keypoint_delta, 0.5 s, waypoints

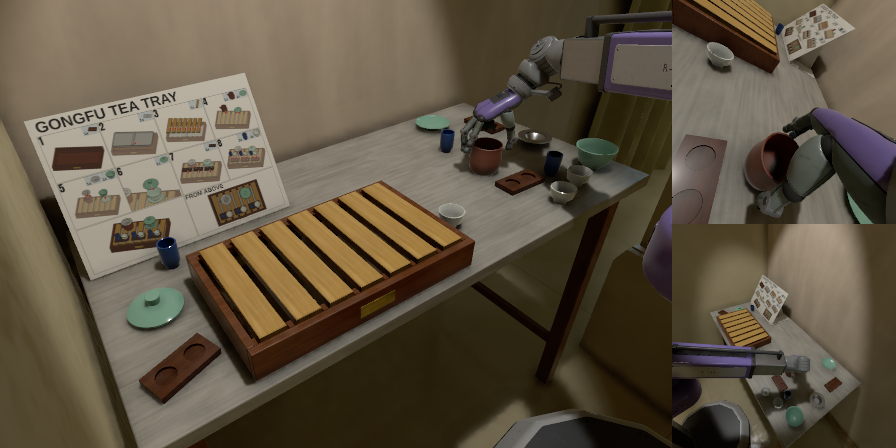R 345 509 1023, 0 100 0, -100 0 -7, 91, tips 15 -6 122, 24 100 120, 6 101 123, -9 31 79, -18 32 70. Base. Camera 575, -2 58 82, 100 3 0

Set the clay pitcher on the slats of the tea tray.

R500500500471500498529500502t500516500i500485503m500484500r500500499l500500501
